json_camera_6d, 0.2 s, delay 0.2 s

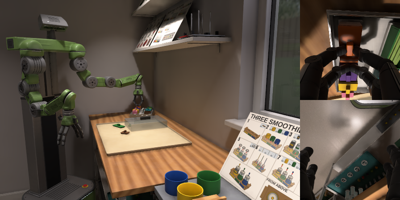R -470 234 1370, 1 99 16, 45 -15 88, 126, tips 18 -74 147, 18 74 147, -18 74 147, -18 -74 147. L -111 47 2174, -1 100 0, 100 0 -9, 7, tips 18 11 147, 18 -12 147, -18 -5 144, -18 7 144. Base. Camera 480, -1 -99 -16
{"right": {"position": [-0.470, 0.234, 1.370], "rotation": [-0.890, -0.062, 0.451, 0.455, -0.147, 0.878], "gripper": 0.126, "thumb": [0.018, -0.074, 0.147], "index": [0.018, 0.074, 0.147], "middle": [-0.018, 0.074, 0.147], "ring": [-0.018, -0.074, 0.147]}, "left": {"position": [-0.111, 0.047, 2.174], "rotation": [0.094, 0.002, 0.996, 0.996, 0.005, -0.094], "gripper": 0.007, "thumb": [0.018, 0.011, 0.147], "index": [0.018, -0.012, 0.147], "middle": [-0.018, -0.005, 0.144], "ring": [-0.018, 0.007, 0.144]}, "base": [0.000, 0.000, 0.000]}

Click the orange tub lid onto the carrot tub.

{"right": {"position": [-0.471, 0.234, 1.370], "rotation": [-0.891, -0.062, 0.451, 0.455, -0.147, 0.878], "gripper": 0.126, "thumb": [0.018, -0.074, 0.147], "index": [0.018, 0.074, 0.147], "middle": [-0.018, 0.074, 0.147], "ring": [-0.018, -0.074, 0.147]}, "left": {"position": [-0.112, 0.060, 2.175], "rotation": [0.090, -0.001, 0.996, 0.996, 0.023, -0.090], "gripper": 0.000, "thumb": [0.018, -0.001, 0.142], "index": [0.018, 0.003, 0.141], "middle": [-0.018, 0.002, 0.141], "ring": [-0.018, 0.000, 0.141]}, "base": [0.000, 0.000, 0.000]}
